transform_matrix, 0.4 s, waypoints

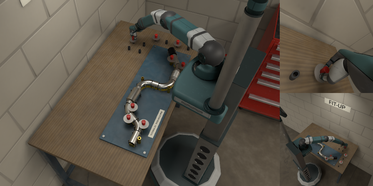R 725 -321 897, 0 0 -100, 89 -46 0, 7, tips 15 31 124, 15 62 125, 7 44 71. Base. Camera -145 854 2162, 34 -49 -80, -82 -57 0
matrix: 0.456 0.890 0.004 0.725 0.890 -0.456 0.000 -0.321 0.002 0.003 -1.000 0.897; gripper: 0.007; thumb: 0.015 0.031 0.124; index: 0.015 0.062 0.125; middle: 0.007 0.044 0.071
base: 0.000 0.000 0.000

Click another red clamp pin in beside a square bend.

matrix: 0.456 0.890 0.004 0.723 0.890 -0.456 0.000 -0.319 0.002 0.004 -1.000 0.953; gripper: 0.000; thumb: 0.016 0.046 0.119; index: 0.018 0.047 0.121; middle: 0.007 0.044 0.067
